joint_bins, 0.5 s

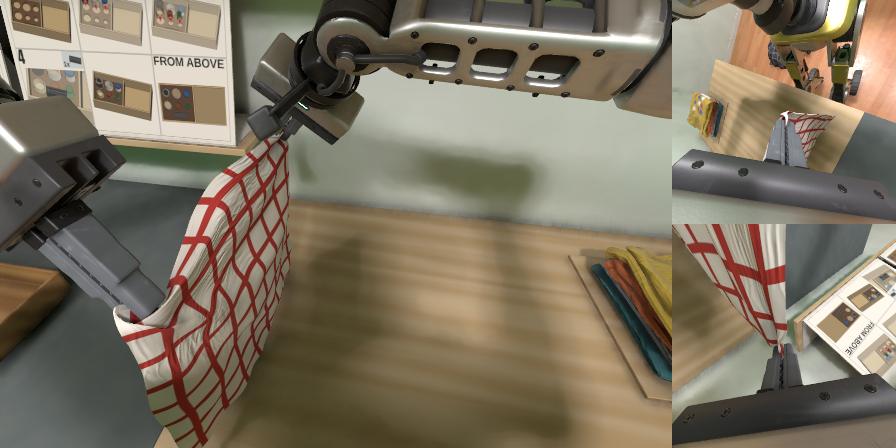R joints 104 17 -92 91 -109 57 -78, 552 71 1093, 59 43 -68, 10 80 59, 2. L joints 118 68 -96 128 -40 77 -126, 266 138 1094, -25 -55 -80, 2 82 -57, 2. Torso joints 397. Base. Head 0 40. Camera 125 0 1280, 77 0 -64, 0 -100 0

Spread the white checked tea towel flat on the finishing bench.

117 157 122 152 125 119 118 0 112 105 121 144 104 89 147 0 128 128 128 128 128 128
